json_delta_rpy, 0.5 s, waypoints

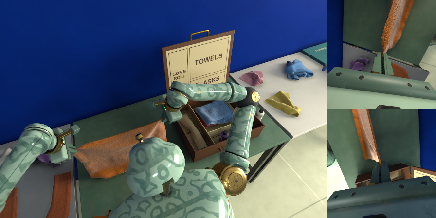R 452 -119 275, 30 21 -93, 95 0 30, 3. L 454 271 274, 30 -15 -94, -95 0 -30, 4. Base. Camera -30 48 924, 62 -22 -75, -38 -92 -5

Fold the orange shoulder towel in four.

{"right": {"position": {"x": 35.1, "y": -0.6, "z": -15.9}, "rotation": {"roll": 0.2, "pitch": -0.9, "yaw": -0.1}, "grip": 0.00}, "left": {"position": {"x": 34.2, "y": -0.3, "z": -16.0}, "rotation": {"roll": 0.4, "pitch": -2.3, "yaw": -0.2}, "grip": 0.03}, "base": {"forward": 0.1, "left": 0.0, "turn_left": 0.0}}
